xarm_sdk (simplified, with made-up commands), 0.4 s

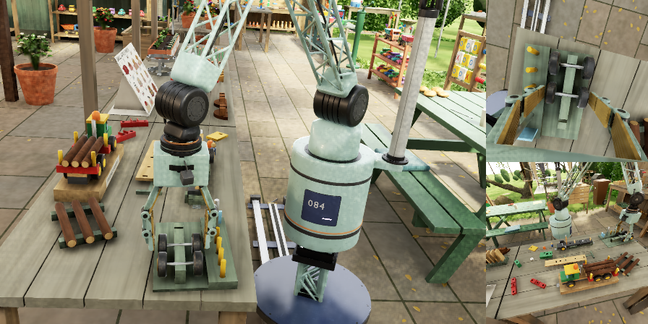R 683 -269 59, -1 0 -100, 47 -88 0, 118. Base. Camera 1509 122 667, -88 -26 -40, -32 95 7
arm.set_servo_cartesian([682.7, -269.1, 59.2, -179.9, 0.3, 28.0])
arm.set_gripper_position(569)
base.move(0.0, 0.0, 0.0)

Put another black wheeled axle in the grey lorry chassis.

arm.set_servo_cartesian([682.6, -268.9, 56.3, -180.1, 0.1, 28.0])
arm.set_gripper_position(376)
